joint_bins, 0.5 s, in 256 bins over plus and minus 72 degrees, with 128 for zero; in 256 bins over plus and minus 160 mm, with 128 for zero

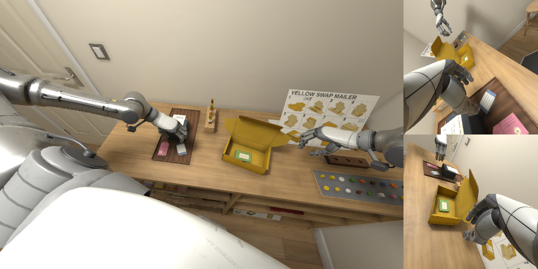R joints 48 76 -54 124 89 -41 -12, 566 -223 203, 6 13 -99, 42 90 14, 26, tips 15 30 134, 25 72 136, 7 72 136, -11 72 131. L joints 23 99 -52 141 87 -25 -32, 410 325 142, 13 -1 -99, -27 96 -4, 61, tips 12 -12 134, 25 -89 136, 6 -90 135, -11 -90 131. Torso joints 835. Base. Head 26 52. Camera 122 34 667, 55 27 -79, 44 -90 0

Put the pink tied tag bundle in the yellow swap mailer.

128 128 128 128 128 128 128 63 128 128 128 128 128 128 128 128 128 128 128 128 117 133 123 114 159 141 89 151 128 128 128 128 128 128 128 128 128 128 128 128 128 128 128 128 128 128
